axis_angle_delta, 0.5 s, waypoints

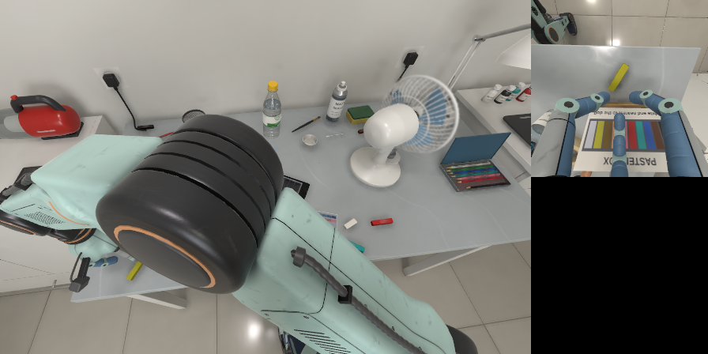R 268 510 77, 0 -1 -100, 52 85 -1, 33, tips 0 -24 147, 21 12 147, -21 12 146. Base. Head -10 56. Camera 53 198 635, 55 -10 -83, -17 -98 0

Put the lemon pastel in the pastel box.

position: -1.0 -0.2 -6.3; rotation: -0.72 0.59 -0.37 2.3; gripper: 3.3; thumb: 0.0 0.0 0.0; index: 0.0 0.0 0.0; middle: 0.0 0.0 0.0
base: 0.0 0.0 0.0
